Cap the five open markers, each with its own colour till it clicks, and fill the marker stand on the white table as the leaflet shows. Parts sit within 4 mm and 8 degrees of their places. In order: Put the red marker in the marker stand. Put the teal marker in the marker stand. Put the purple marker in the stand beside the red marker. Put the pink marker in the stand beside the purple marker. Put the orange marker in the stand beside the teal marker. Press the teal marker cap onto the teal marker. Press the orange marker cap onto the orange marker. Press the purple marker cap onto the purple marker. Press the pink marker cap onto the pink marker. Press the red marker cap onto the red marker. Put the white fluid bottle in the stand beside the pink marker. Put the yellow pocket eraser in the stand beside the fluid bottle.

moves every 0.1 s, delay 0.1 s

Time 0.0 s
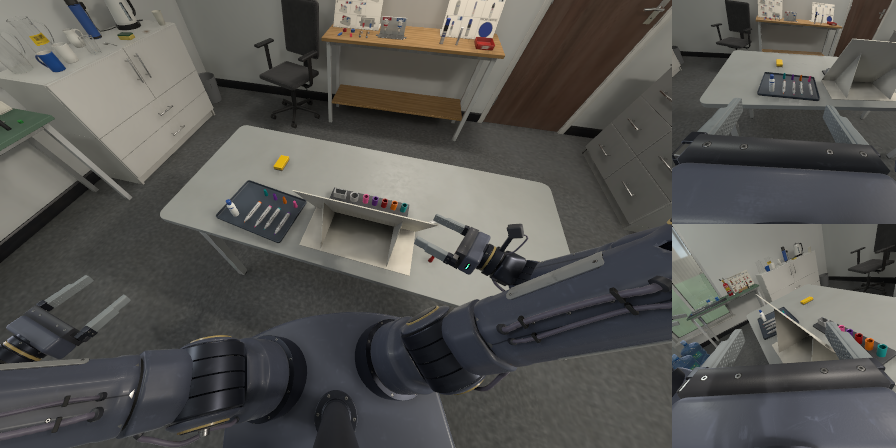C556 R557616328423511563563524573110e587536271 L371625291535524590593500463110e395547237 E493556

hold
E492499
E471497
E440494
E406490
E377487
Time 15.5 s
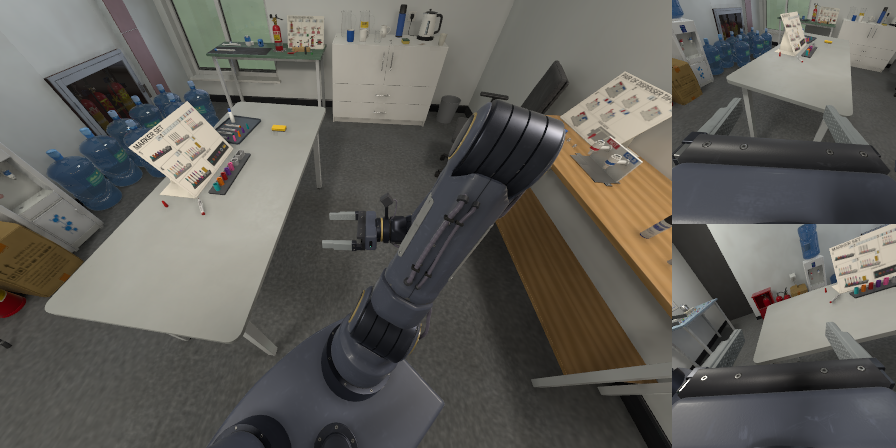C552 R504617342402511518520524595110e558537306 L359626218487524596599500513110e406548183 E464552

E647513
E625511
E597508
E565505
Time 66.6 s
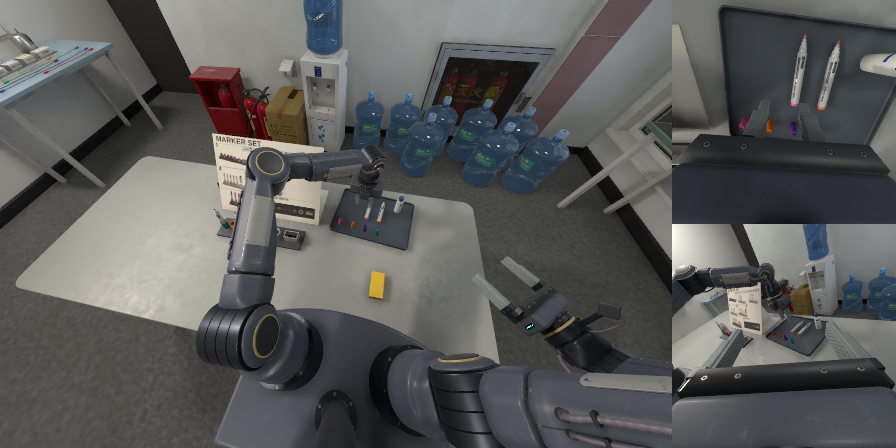C556 R588616302451511586586524546110e595536237 L529669390500600506596502472039e460590347 E514556

L516514515492501501500
L508507509496500501500
L503502503
hold
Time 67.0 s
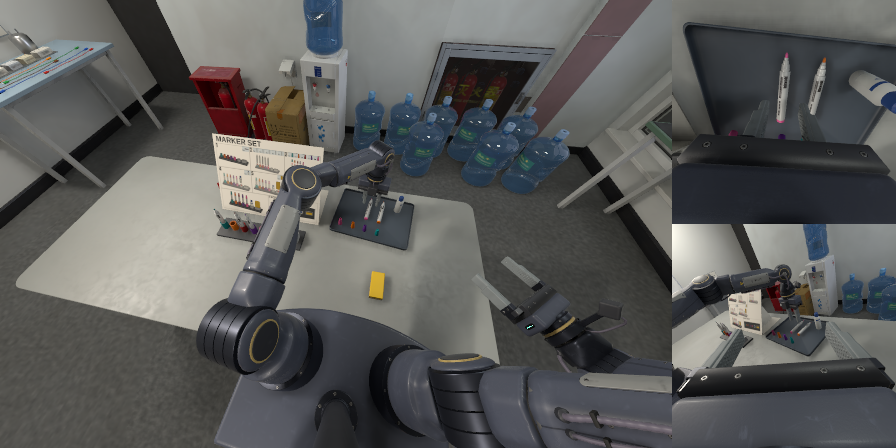C556 R588616302451511586586525546110e595536237 L535675395498600494596500471039e477603347 E514556

hold
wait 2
L498499500
L497499500
hold
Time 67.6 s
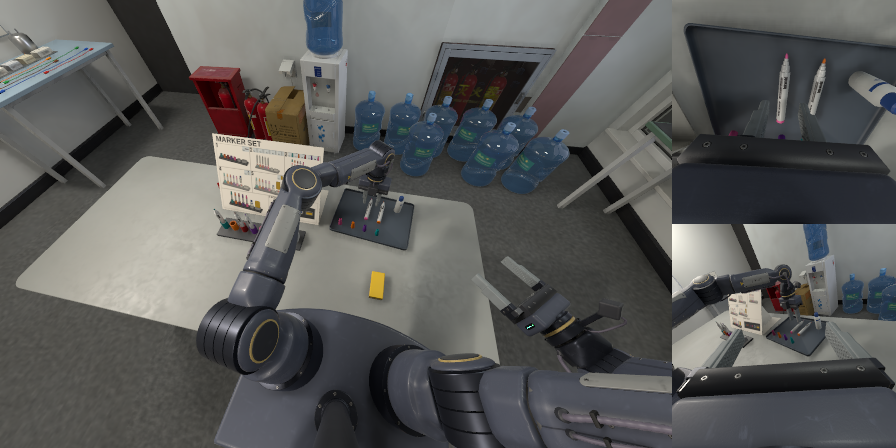C556 R588616302451511586586524546110e595536237 L535675395498600495596500471039e477603347 E514556

hold
hold
L499506499
L499513499
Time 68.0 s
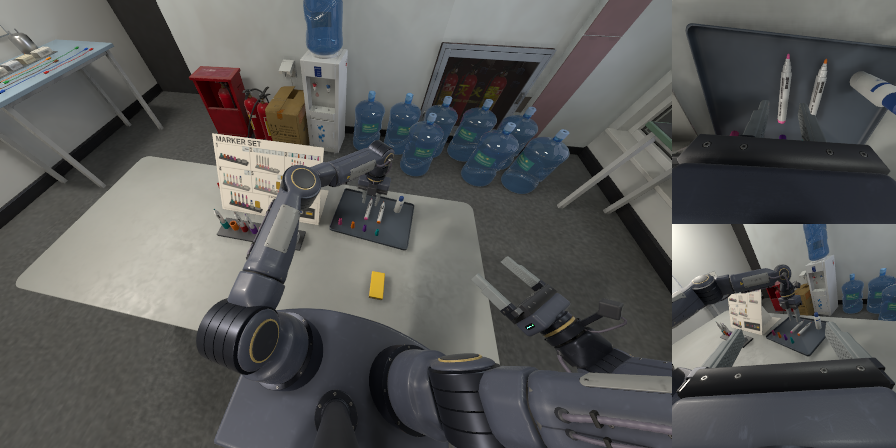C556 R588616302451511586586524546110e595536238 L534675395498600495596500471039e477603347 E514556

L499519499
L499520499500501500500
L499519499
L499514499
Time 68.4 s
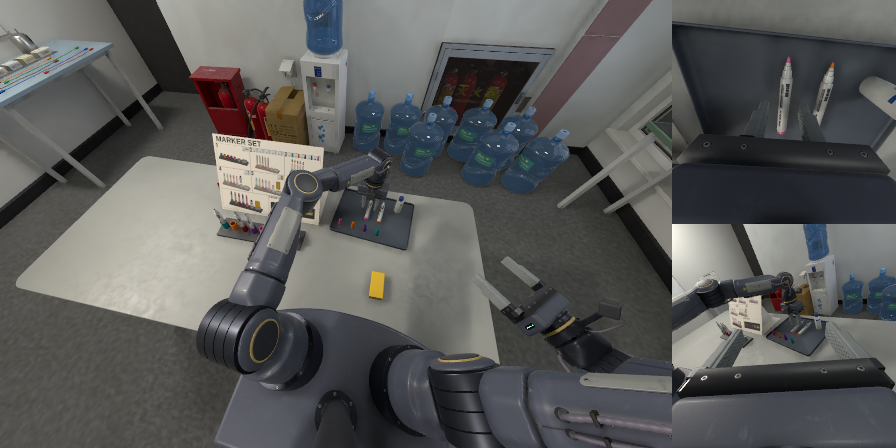C556 R588616302451511586586524546110e595536237 L534683395498600495595500470039e478607347 E514556

L499507499
hold
hold
L500499499500500500461
hold
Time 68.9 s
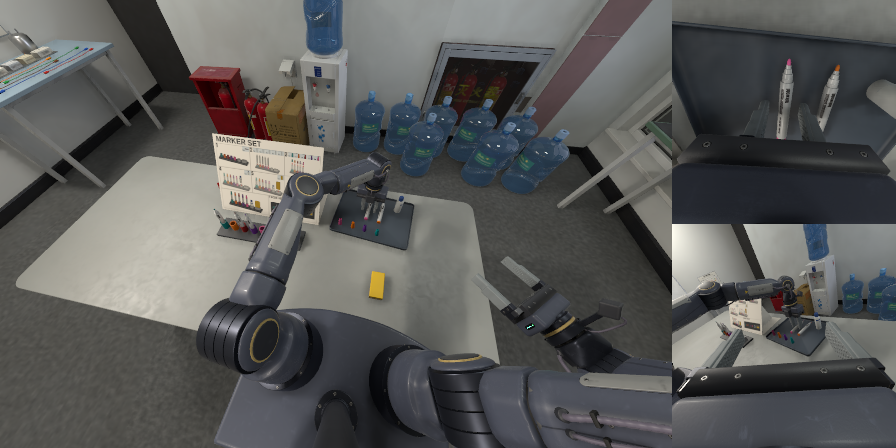C556 R588616302451511586586524546110e595536238 L534686395498600495595500470039e478609347 E514556

hold
hold
hold
hold
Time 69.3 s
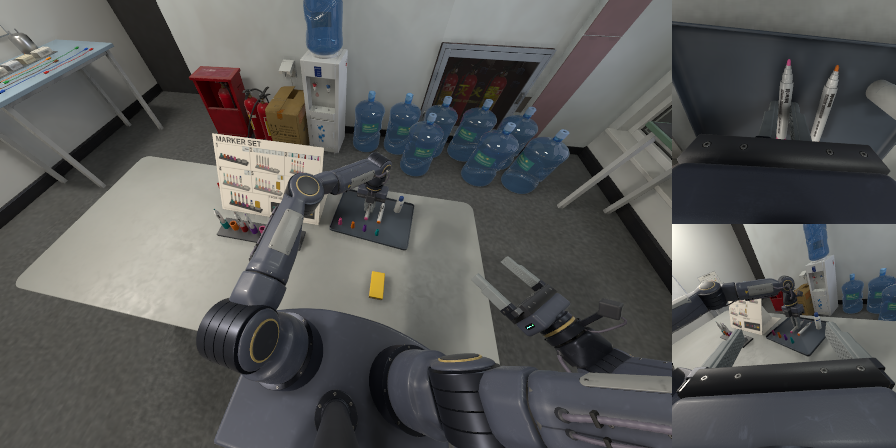C556 R588616302451511586586524546110e595536238 L534686395498600495595500470014e479609347 E514556

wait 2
L498487499
L496475498502500499500
L488468494506499498500
L479468488509499497500
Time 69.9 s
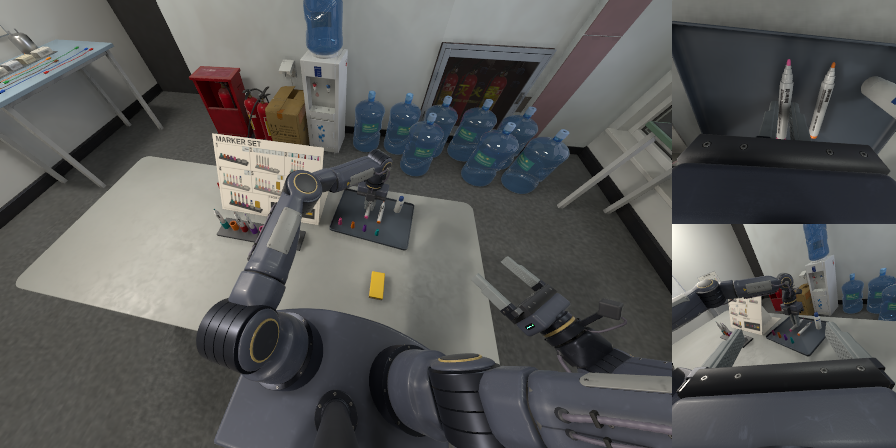C556 R588616302451511586585525546110e595536237 L534681395498600496595500470014e476605348 E514556

L471470484512499497500
L467475480514499496500
L463477478516499496500
L460478476517499495500
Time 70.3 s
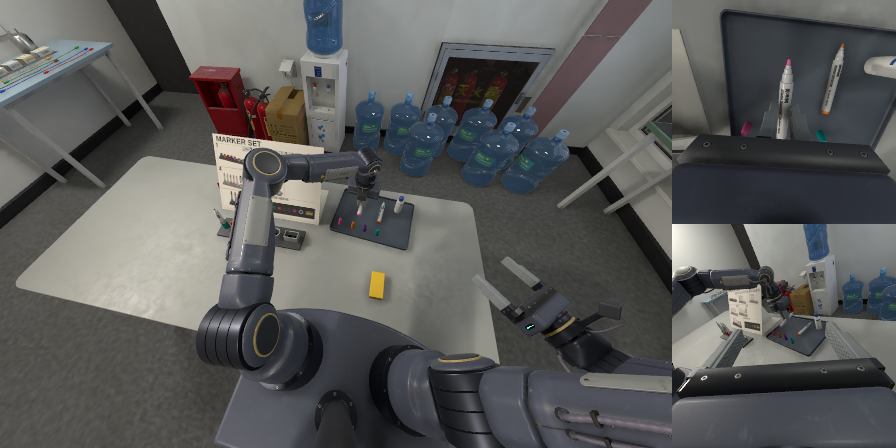C556 R588616302451511586585524546110e595536238 L524669389503599514596501472014e455588347 E514556

L459480475518499495500e453460475
L457482475518500496500
L457485477517500496500
L454488479518499495500
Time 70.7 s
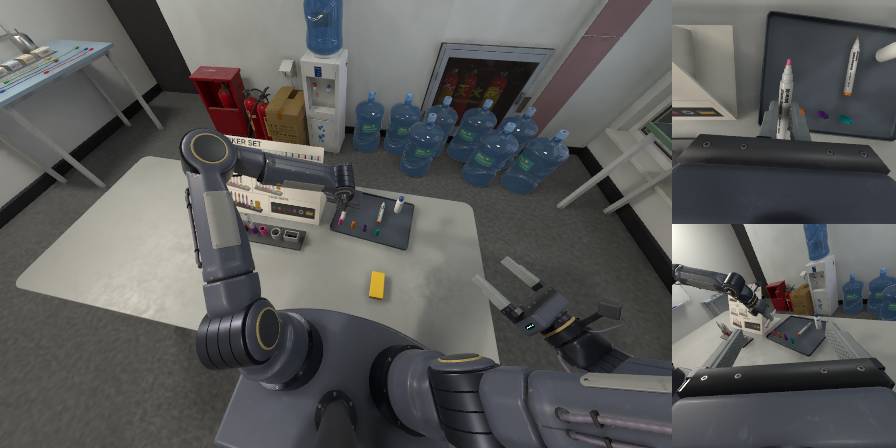C556 R588616302451511586585524546110e595536238 L507661379509592539596502474014e435570336 E514556

L453492480518499495500e464484470
L452495481518499495500e460495473
L452497483518499495500e457506476
L452498484519499495500e454515477
